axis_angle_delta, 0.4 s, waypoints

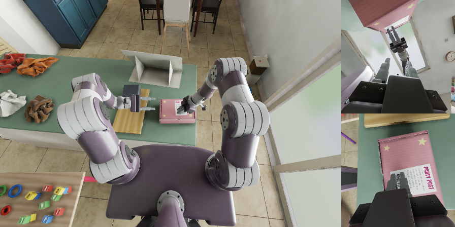R 426 -34 89, -3 53 -84, 100 7 1, 13. L 407 125 197, 10 -98 -14, 81 0 58, 44. Base. Head 3 62. Camera 6 4 843, 47 2 -88, 5 -100 0

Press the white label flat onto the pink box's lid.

right position: 0.1 0.1 0.3; rotation: -0.49 0.87 -0.11 0.3; gripper: 1.3
left position: 0.1 0.0 -0.1; rotation: -0.23 0.96 0.18 0.1
base: 0.0 0.0 0.0
